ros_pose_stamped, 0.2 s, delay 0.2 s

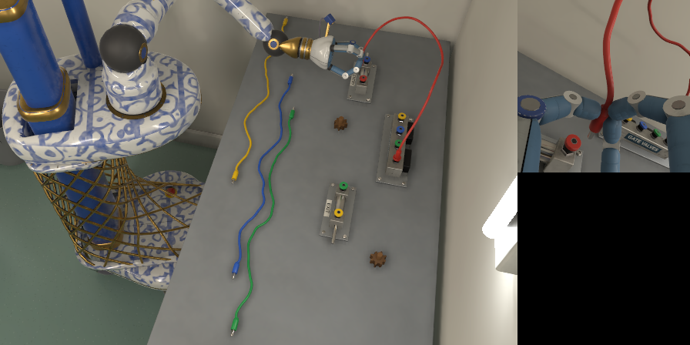R 688 29 128, 92 -38 0, -38 -92 6, 8, tips 0 -12 131, 11 7 130, -3 11 129. Base. Camera 249 -1044 1174, 8 57 -82, 99 -13 0
pose: {position: {x: 0.6881, y: 0.0291, z: 0.1279}, orientation: {x: 0.699, y: -0.115, z: 0.687, w: 0.159}}
gripper: {position: 0.0083}
thumb: {thumb_x: 0.0000, thumb_y: -0.0120, thumb_z: 0.1309}
index: {index_x: 0.0110, index_y: 0.0073, index_z: 0.1299}
middle: {middle_x: -0.0029, middle_y: 0.0110, middle_z: 0.1291}
base: {forward: 0.0000, left: 0.0000, turn_left: 0.000}

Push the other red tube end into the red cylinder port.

pose: {position: {x: 0.7021, y: 0.0211, z: 0.1148}, orientation: {x: 0.692, y: -0.107, z: 0.696, w: 0.158}}
gripper: {position: 0.0000}
thumb: {thumb_x: 0.0000, thumb_y: 0.0013, thumb_z: 0.1224}
index: {index_x: -0.0032, index_y: -0.0018, index_z: 0.1182}
middle: {middle_x: 0.0043, middle_y: -0.0025, middle_z: 0.1187}
base: {forward: 0.0001, left: -0.0001, turn_left: 0.000}
